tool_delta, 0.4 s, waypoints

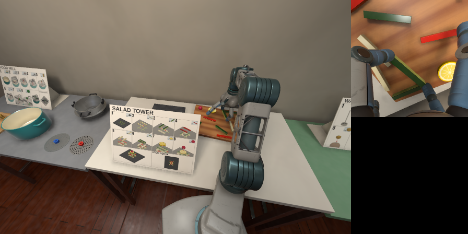R 316 598 630, 0 100 0, -4 0 100, 80, tips 0 -49 157, 110 0 149, 0 50 158, -108 0 150. Base. Camera 669, 0 71 71, 100 0 0

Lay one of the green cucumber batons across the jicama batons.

R531505496500499500485t500504499i497500502m500493499r501500501 B500500500
